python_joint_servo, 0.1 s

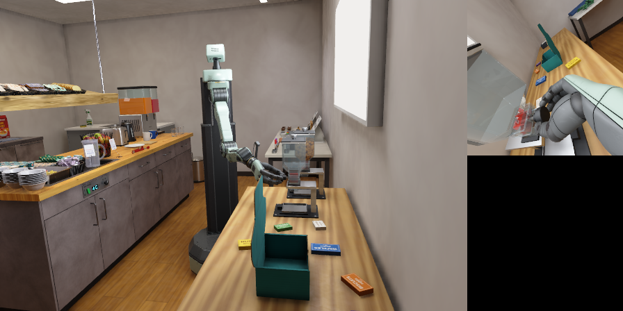R joints -7 28 73 29 -39 57, 842 216 179, 38 86 -33, 86 -46 -22, 34, tips 20 28 148, 31 81 150, 8 82 150, -13 52 67. Torso joints 625. Base. Camera 2374 -209 607, -97 12 -19, 14 99 -4
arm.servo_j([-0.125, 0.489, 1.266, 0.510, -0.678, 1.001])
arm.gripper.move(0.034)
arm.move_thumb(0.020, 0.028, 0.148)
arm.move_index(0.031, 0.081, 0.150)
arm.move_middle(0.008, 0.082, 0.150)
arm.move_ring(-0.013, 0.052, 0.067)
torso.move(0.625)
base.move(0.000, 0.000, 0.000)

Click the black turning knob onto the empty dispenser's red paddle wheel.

arm.servo_j([-0.130, 0.495, 1.255, 0.503, -0.672, 1.007])
arm.gripper.move(0.020)
arm.move_thumb(0.020, 0.032, 0.148)
arm.move_index(0.031, 0.079, 0.150)
arm.move_middle(0.008, 0.080, 0.150)
base.move(0.000, 0.000, -0.001)
